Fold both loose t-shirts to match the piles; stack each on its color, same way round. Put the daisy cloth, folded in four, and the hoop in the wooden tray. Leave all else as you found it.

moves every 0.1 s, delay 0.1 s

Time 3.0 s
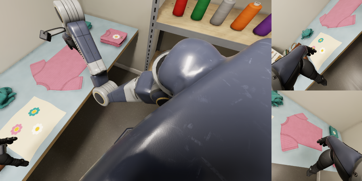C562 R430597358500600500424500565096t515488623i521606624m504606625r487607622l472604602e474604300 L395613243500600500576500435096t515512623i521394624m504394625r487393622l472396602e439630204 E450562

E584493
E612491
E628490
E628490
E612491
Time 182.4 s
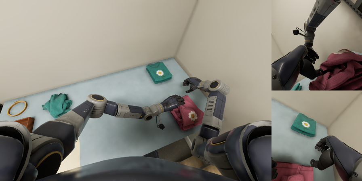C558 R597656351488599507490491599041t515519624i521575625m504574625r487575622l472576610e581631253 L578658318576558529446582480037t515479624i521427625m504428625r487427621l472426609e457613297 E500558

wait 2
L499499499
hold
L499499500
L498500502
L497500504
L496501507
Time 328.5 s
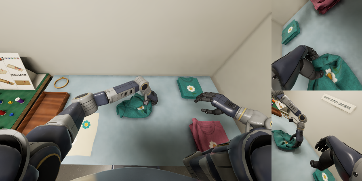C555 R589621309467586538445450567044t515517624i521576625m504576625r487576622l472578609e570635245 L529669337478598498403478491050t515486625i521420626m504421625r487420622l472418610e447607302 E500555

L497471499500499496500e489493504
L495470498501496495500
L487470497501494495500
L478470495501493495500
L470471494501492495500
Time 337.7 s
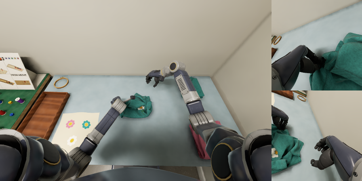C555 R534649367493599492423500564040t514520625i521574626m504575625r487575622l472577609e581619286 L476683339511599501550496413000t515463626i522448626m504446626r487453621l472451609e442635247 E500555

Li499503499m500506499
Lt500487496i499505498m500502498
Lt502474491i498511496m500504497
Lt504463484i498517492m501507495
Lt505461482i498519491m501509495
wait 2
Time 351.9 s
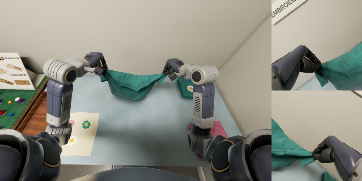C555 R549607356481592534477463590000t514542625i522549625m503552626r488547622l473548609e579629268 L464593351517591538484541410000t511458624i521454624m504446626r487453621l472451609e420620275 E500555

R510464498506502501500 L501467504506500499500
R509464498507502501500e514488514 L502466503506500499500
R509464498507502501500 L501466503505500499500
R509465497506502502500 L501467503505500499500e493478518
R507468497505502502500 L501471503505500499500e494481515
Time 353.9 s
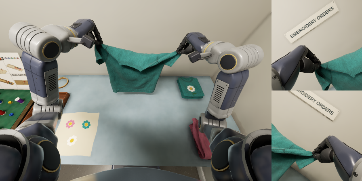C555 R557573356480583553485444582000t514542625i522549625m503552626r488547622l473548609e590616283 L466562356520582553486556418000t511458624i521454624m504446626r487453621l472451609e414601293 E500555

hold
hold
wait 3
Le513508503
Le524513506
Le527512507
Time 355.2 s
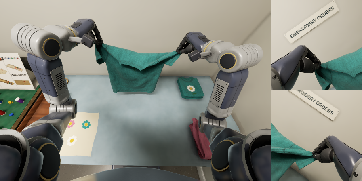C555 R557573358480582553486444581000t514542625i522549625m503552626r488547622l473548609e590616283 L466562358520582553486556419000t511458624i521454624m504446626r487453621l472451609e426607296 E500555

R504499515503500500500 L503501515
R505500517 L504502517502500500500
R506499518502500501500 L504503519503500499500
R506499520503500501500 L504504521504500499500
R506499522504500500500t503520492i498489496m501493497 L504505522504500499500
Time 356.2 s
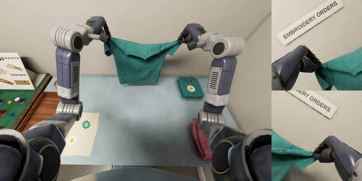C555 R563573381479577560487437576000t512542624i520549625m503553626r488547622l473548609e589614287 L470567382521577561486564424000t511458624i521455624m504446626r487453621l472451609e431610296 E500555

R509520530t506532484i498482491m501489494 L505522528t506472487i498511494m501510495
R507524524502500501500t506533483e498503497 L504525521502500500500t507470485i498513493m501511494
R504526511501500500500m501488494 L502527506501500500500t509467483i500516492m501512494
R502527497499499500500 L499528491498501500500t508469485i499515493
R500527485497498499500t506531485i498483492m502489495 L499527480496502501500t507477490i499510495m501510495
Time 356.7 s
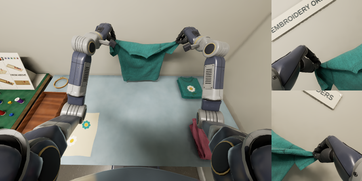C555 R567585395478575562487435574000t512544624i521548625m503553626r488547622l473548609e587615286 L473581395522575562486566426000t510457624i521454624m503446626r487453621l472451609e434614292 E500555

R499527479496498499500t505523490i499487495m501491496 L499528476495503501500t506485495i499506498m502508497
R500527477495498499500t504515494i499492497m501493497 L499527475495503501500
R499527477495497499500i500492497 L499527475495502501500
R500525476495497499500t505518493m501492496 L500526475496502501500t506483494
R499524475495497499500t504516494 L500525474496502501500t506484494
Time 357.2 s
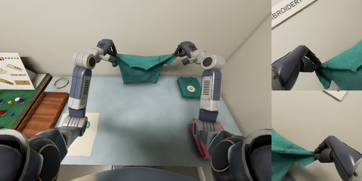C555 R568600386477580556482440578000t512543624i520547624m504554627r488547622l473548609e585623276 L473596383523580555482559421000t511457624i521455624m504445627r487453621l472451609e435623281 E500555

R500524475496498499500t505517493 L499524473495503501500
R500524474496498499500t505516494 L499523472495503501500
R499523474495497499500 L499523472495502501500
R499522474495497498500t505518494 L500524472495502501500
R500523474495498498500t505518493 L500524473496502502500
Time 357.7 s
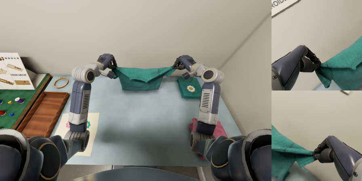C555 R567614372476584548478447582000t512543624i521546624m503553627r488547622l473548609e580629265 L473610369524585547478552418000t511457624i521455624m504445627r487453621l472451609e438631267 E500555

R500523474496498499500 L500523473496503502500
R500522474496498499500t505516494 L499523473496503501500
R500522473495498499500 L499524473496502501500
R500522473495498498500t505517494 L500524472495502501500
R500522473496497498500 L500523472495502502500
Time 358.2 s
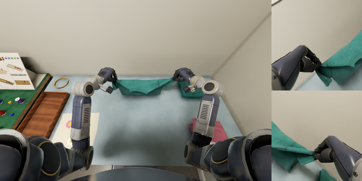C555 R568626358476589540473455585000t512543624i521546624m503554627r488547622l473548609e571634253 L473623354523589540473545415000t511457624i521455624m504445627r487453621l472451609e446635250 E500555

R499522473496497499500t505516494 L499522472496502502500
R499521473496498499500 L500522472496502501500
R499520473496498499500 L500521472496503501500
R500519474496497498500 L499520472496503502500
R500517475496497498500 L499518474496502502500
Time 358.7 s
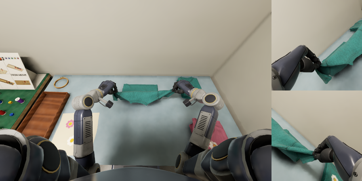C555 R567639343477592532469462587000t512543624i521546624m503554627r488547622l473548609e560636243 L473636339523592532468538413000t511457624i521455624m504445627r487453621l472451609e457635234 E500555

R500516476496498499500 L500517475497502501500
R500515478496498499500 L500516477497502501500e519492481
R500513479497498499500 L499514478497502501500e517492484
R499511481498498499500 L500511480497502501500e513492486
R499510483498498499500 L500510482498502501500
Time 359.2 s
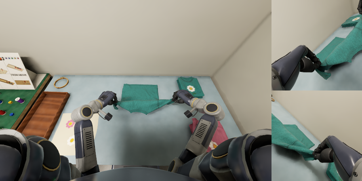C555 R568647331478594526464468588000t512543624i521546624m503554627r488547622l473548609e551635238 L473645326522594526464532412000t511457624i521455624m504445627r487453621l472451609e468631221 E500555

R500508485497498499500 L499509485498502501500
R500507487 L500508487498501501500e499496489
R500506488499499499500 L500506488498501501500e496496489
R499504490499499499500 L500505490e497497491
R500502494 L499503493e499498494
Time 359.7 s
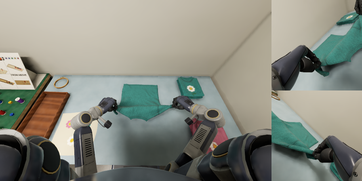C555 R567652323479595522461471588000t512543624i521546624m503554627r488547622l473548609e545634235 L473650318521595521461528412000t511457624i521455624m504445627r487453621l472451609e470628215 E500555

R500501497499500500500
hold
hold
hold
hold
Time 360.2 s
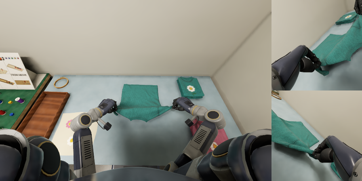C555 R568653322479596521461473588000t512543624i521546624m503554627r488547622l473548609e544634234 L473651317521596521461528412000t511457624i521455624m504445627r487453621l472451609e470627213 E500555

hold
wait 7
R500502496 L500502496
R500504493 L500505493e498496492
R500506491 L500507490e496494488
R500509489 L499509488e499492487
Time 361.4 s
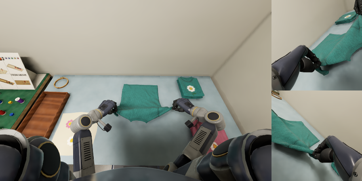C555 R568654320479596521461472588000t512543624i521546624m503554627r488547622l473548609e543633234 L473652315521596521461528412000t511457624i521455624m504445627r487453621l472451609e470626211 E500555

R499512487e485496498 L499513486
R500514487 L500515486e500491485
R500516489 L500517488e494492485
R500517491 L499519490e495493489
R500518494 L499519493
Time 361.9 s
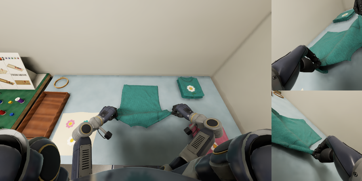C555 R568662314479596521461472588000t512543624i521546624m503554627r488547622l473548609e536632232 L473660309521596521461528412000t511457624i521455624m504445627r487453621l472451609e469622203 E500555

R500518497 L500520496
R501519499501500500500 L501521499
R502520500 L502521499501500500500
R502520498501500500500 L502521498
R502518495502500501500 L502520495502500499500
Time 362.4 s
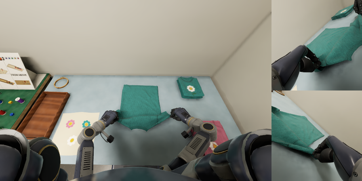C555 R568673313479595522461471587000t512543624i521546624m503554627r488547622l473548609e535631232 L473672308521595522461528412000t511457624i521455624m504445627r487453621l472451609e468620201 E500555

R502515489 L501517490
R502512485501500500500 L501514485
R500508483 L501510482501500500500
R499504482 L500505482
R500501483 L500502482
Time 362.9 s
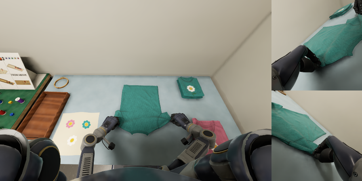C555 R569679307478595524461469587000t512543624i521546624m503554627r488547622l473548609e532630232 L474680301522595524462531413000t511457624i521455624m504445627r487453621l472451609e468618197 E500555

R500501485 L500501484e504490491
R500501488 L500501487e504492493
R500500491 L500500491e502495495
R500500495 L500500495e500497497
Le500499500
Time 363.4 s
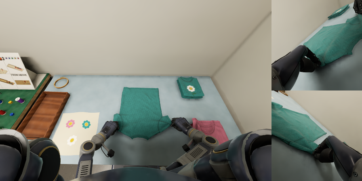C555 R569680301478595524461469587000t512543624i521546624m503554627r488547622l473548609e529628231 L474680295521595524462531413000t511457624i521455624m504445627r487453621l472451609e469612192 E500555

hold
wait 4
R500500500 L501500500
hold
hold
hold
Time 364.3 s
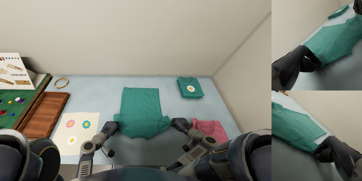C555 R569680301478595524461469587000t512543624i521546624m503554627r488547622l473548609e529628231 L474680294522595524462531413000t511457624i521455624m504445627r487453621l472451609e469612192 E500555

Rt504513495i500496498m501495497r499502500l499503501 Lt506488496i499503499m500506497r500497501l500498501
Rt504498499i500508502m501505499r499510501l496511502 Lt505502499i500490502m500496498r500492501l498489502
Rt503483501i500522502m501513500r499521502l498520501 Lt504519501i500479503m500485499r499479501l499478501
Rt503477501i501524501m501515499r500520500l501523499 Lt505523501i500473502m500487499r500479500l501477500
Rt501480500i500518499m500512499r501512499l502515499 Lt503520500m500487499r501486500l502487499
Ri500509499m500509499r501508498l501508499 Lt501509499i500489498r501491499l502493499
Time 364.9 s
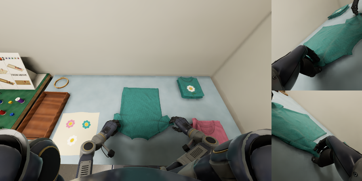C555 R569680301478595524461469587028t515526625i522569626m504568626r487568623l471571610e529628231 L474680294522595524462531413028t515475625i521432627m504431626r487432622l471428611e469612192 E500555

Rr500506499l501504499 Lt500503500m500496500
Rt500499500 Li500499499r500496500
hold
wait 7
R500497500 L499497499500501500500
R501492499499499500500 L499491498499502500500
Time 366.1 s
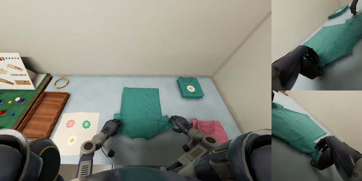C555 R569680301478595524461469587040t515519624i522574625m504575625r487575621l473577609e529628231 L474680294522595524462531413040t515481625i521426625m504426625r487425622l473424610e469612192 E500555

R502486499498498499500 L499485498498502501500
R503481499498498499500 L498480498498502501500
R502478499498497499500 L498477499497503501500
R501476498497496499500e504502503 L497475499497504501500
R499474499497495498500e507504504 L496475502497506502500
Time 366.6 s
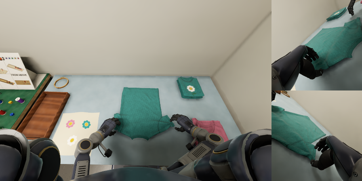C555 R570672300479596520458473586040t515519624i522574625m504575625r487575621l473577609e530629231 L474672294521596520457527414040t515481625i521426625m504426625r487425622l473424610e469611191 E500555

R497473500497492498500e512506503 L495477505497509502500
R492472502497489498500e516506502 L493479511497512502500
R487472503497487498500e516505502 L491479519497513503500
R481473503497487498500 L490481527497514503500
R477474504497487498500 L490482532497514502500
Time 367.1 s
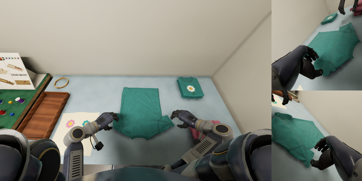C555 R567657300480597511443479579040t515519624i522574625m504575625r487575621l473577609e536632233 L470659298520597511442521421040t515481625i521426625m504426625r487425622l473424610e463621201 E500555

R473477504497487497500 L491484536497514502500
R470480504497487497500 L491486539497514502500
R469485504497487498500 L492488540498514503500
R470490504497487498500 L494491540498514503500
R471494503498487498500 L497493538498514502500
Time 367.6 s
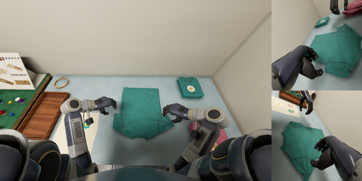C555 R552646302484599501424488564040t515519624i522574625m504575625r487575621l473577609e545634232 L465651317517599501422514439040t515481625i521426625m504426625r487425622l473424610e455635238 E500555

R470497502499487499500 L500496535499514502500
R469499502499488499500 L501499534499514502500
R467500503499488498500 L503501534500514502500
R466501504500488498500 L506503535500514501500
R464502503500488498500 L508505535500514501500
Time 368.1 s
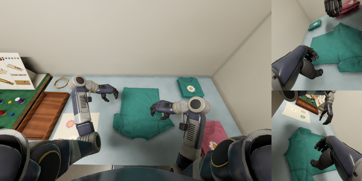C555 R536645304489599494410493544040t515519624i522574625m504575625r487575621l473577609e553635235 L465650337512599494408509462040t515481625i521426625m504426625r487425622l473424610e451632267 E500555

R463503503499488498500 L510506535501514502500
R463503503499488498500 L511508535501514502500
R464504503500489499500 L512509533500513501500
R467505503500490499500 L512509530500511501500
R471505502500491499500 L512509526501509501500
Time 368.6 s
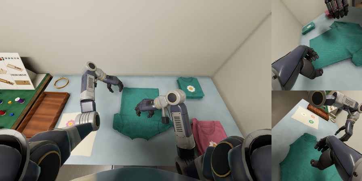C555 R516647305496599491403498523040t515519624i522574625m504575625r487575621l473577609e562636245 L470654356508599490401506487040t515481625i521426625m504426625r487425622l473424610e449621289 E500555

R474504502500493500500 L510509522501508500500
R478504501500494500500e509497521 L509508517501507500500
R484503501500495500500 L507506513501505501500
R490502500 L505504508500503501500
R495501499500499500500 L502501503
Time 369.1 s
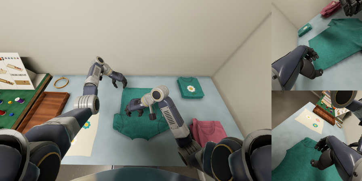C555 R503649307499599490400500509040t515519624i522574625m504575625r487575621l473577609e567634257 L475659368505599489400505502040t515481625i521426625m504426625r487425622l473424610e449607302 E500555

hold
L500499498501500500500
hold
hold
hold
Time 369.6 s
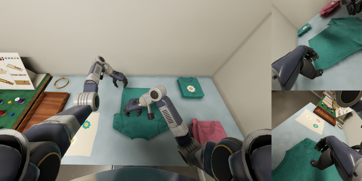C555 R501649307499599489400500508040t515519624i522574625m504575625r487575621l473577609e567634258 L475660369505599489400505504040t515481625i521426625m504426625r487425622l473424610e450605304 E500555

hold
L500499498
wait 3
R500502499 L500501498
R500508499e500509501 L501508498e499507501
R500516499e500517501 L501516498e499516501
R500522499e500521500 L500522499e500519502
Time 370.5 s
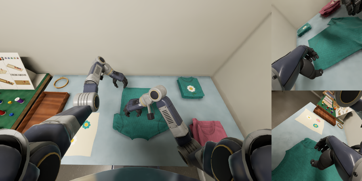C555 R501650307499599490400500508040t515519624i522574625m504575625r487575621l473577609e567634257 L475660369505599489400505503040t515481625i521426625m504426625r487425622l473424610e449605304 E500555

R501524499e500521499 L500523500e500517502
R501522499e501521500 L500521499e500518502
R500515499e502520504 L500515498e500520501
R500507499e502512505 Le500512501
R500501499
